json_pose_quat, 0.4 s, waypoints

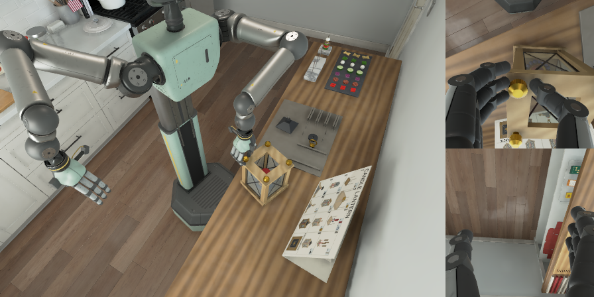R 201 -594 423, 1 0 -100, 91 41 1, 126, tips 0 -75 145, 23 74 147, 0 74 147, -23 74 147. L 422 -34 221, 1 0 -100, 19 98 0, 26, tips 0 22 145, 23 -21 146, 0 -21 147, -23 -21 146. Base. Camera 864 -557 1188, -45 40 -80, 72 69 -6
{"right": {"position": [0.201, -0.594, 0.423], "rotation": [0.003, 0.544, 0.839, 0.002], "gripper": 0.126, "thumb": [0.000, -0.075, 0.145], "index": [0.023, 0.074, 0.147], "middle": [0.000, 0.074, 0.147], "ring": [-0.023, 0.074, 0.147]}, "left": {"position": [0.422, -0.034, 0.221], "rotation": [0.004, 0.094, 0.996, 0.000], "gripper": 0.026, "thumb": [0.000, 0.022, 0.145], "index": [0.023, -0.021, 0.146], "middle": [0.000, -0.021, 0.147], "ring": [-0.023, -0.021, 0.146]}, "base": [0.000, 0.000, 0.000]}

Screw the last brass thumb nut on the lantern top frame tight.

{"right": {"position": [0.201, -0.593, 0.423], "rotation": [0.003, 0.544, 0.839, 0.001]}, "left": {"position": [0.423, -0.042, 0.221], "rotation": [0.004, -0.377, 0.926, -0.002], "gripper": 0.017, "thumb": [0.000, 0.017, 0.145], "index": [0.023, -0.017, 0.146], "middle": [0.000, -0.020, 0.147], "ring": [-0.023, -0.017, 0.146]}}
